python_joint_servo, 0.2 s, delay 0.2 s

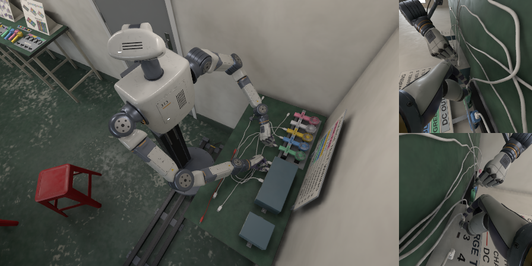R joints 48 0 -100 57 -39 -9 34, 547 197 50, 78 24 -58, -28 96 2, 2, tips 16 35 124, 16 59 125, 6 45 62, -10 43 56, -22 41 51. L joints -7 52 -26 88 -46 14 21, 494 353 51, 78 16 -60, -19 98 0, 1, tips 16 -36 124, 16 -59 126, 7 -45 63, -10 -43 56, -22 -42 51. Torso joints 860. Base. Camera 647 -280 1214, -41 30 -86, 73 68 -11
right.servo_j([0.843, -0.008, -1.745, 0.995, -0.673, -0.165, 0.590])
right.gripper.move(0.002)
right.move_thumb(0.016, 0.035, 0.124)
right.move_index(0.016, 0.059, 0.125)
right.move_middle(0.006, 0.045, 0.062)
right.move_ring(-0.010, 0.043, 0.056)
right.move_little(-0.022, 0.041, 0.051)
left.servo_j([-0.124, 0.915, -0.458, 1.538, -0.808, 0.245, 0.362])
left.gripper.move(0.001)
left.move_thumb(0.016, -0.036, 0.124)
left.move_index(0.016, -0.059, 0.126)
left.move_middle(0.007, -0.045, 0.063)
left.move_ring(-0.010, -0.043, 0.056)
left.move_little(-0.022, -0.042, 0.051)
torso.move(0.860)
base.move(0.000, 0.000, 0.000)

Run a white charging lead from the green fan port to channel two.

right.gripper.move(0.000)
right.move_thumb(0.020, 0.071, 0.106)
right.move_index(0.023, 0.024, 0.105)
right.move_ring(-0.010, 0.043, 0.055)
right.move_little(-0.021, 0.041, 0.051)
left.servo_j([-0.120, 0.911, -0.465, 1.539, -0.809, 0.227, 0.369])
left.gripper.move(0.000)
left.move_thumb(0.018, -0.048, 0.120)
left.move_index(0.018, -0.046, 0.121)
left.move_middle(0.007, -0.044, 0.063)
left.move_little(-0.022, -0.042, 0.052)
